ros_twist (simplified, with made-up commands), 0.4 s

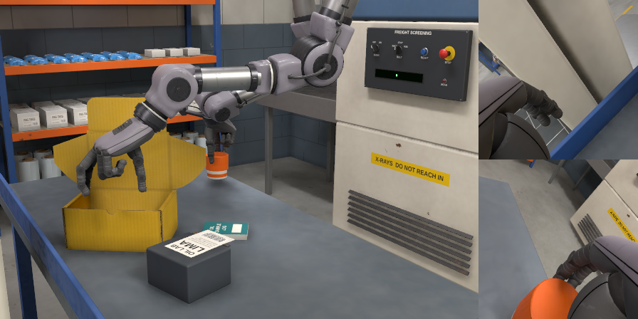R 208 -341 84, 3 2 -100, -62 -78 -3, 59, tips 14 10 124, 24 84 125, 5 85 125, -12 43 55, -28 40 51. L 576 184 187, 7 -4 -100, -100 4 -7, 89, tips 15 5 124, 25 -98 126, 5 -99 125, -11 -40 66, -27 -38 59. Base. Camera 701 1215 505, -33 -91 -26, -94 34 -1

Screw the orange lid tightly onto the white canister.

right_twist: {linear: {x: 0.147, y: 0.065, z: 0.118}, angular: {x: 0.31, y: -0.68, z: 0.91}}
right_gripper: {position: 0.045}
right_thumb: {thumb_x: 0.000, thumb_y: 0.000, thumb_z: 0.000}
right_index: {index_x: 0.000, index_y: 0.000, index_z: 0.000}
right_middle: {middle_x: 0.000, middle_y: 0.000, middle_z: 0.000}
right_ring: {ring_x: 0.000, ring_y: 0.000, ring_z: 0.000}
right_little: {little_x: 0.000, little_y: 0.000, little_z: 0.000}
left_twist: {linear: {x: -0.157, y: 0.009, z: 0.065}, angular: {x: -0.38, y: -0.68, z: -0.44}}
left_gripper: {position: 0.078}
left_thumb: {thumb_x: 0.000, thumb_y: -0.006, thumb_z: 0.000}
left_index: {index_x: 0.000, index_y: 0.000, index_z: -0.002}
left_middle: {middle_x: 0.000, middle_y: -0.001, middle_z: 0.000}
left_ring: {ring_x: 0.000, ring_y: 0.000, ring_z: 0.003}
left_little: {little_x: 0.000, little_y: 0.000, little_z: 0.000}
cmd_vel: {linear: {x: 0.000, y: 0.000}, angular: {z: 0.000}}
